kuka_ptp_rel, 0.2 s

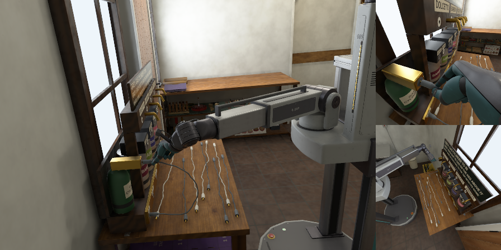R joints -30 91 207 -50 -80 133, 788 246 293, 62 5 -78, 8 -100 0, 0, tips 16 44 122, 16 60 122, 6 36 82, -8 29 71, -16 31 61. Torso joints 686. Base. Camera 620 1231 798, 2 -94 -34, -100 1 -8

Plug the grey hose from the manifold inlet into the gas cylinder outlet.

PTP_REL {A1 0.03, A2 0.08, A3 4.0, A4 0.02, A5 -0.03, A6 -0.09}
SET_middle({middle_x 0.9, middle_y 0.1, middle_z -1.4})
SET_ring({ring_x 0.1, ring_y -0.6, ring_z -1.9})
SET_little({little_x -0.3, little_y 0.1, little_z -1.3})
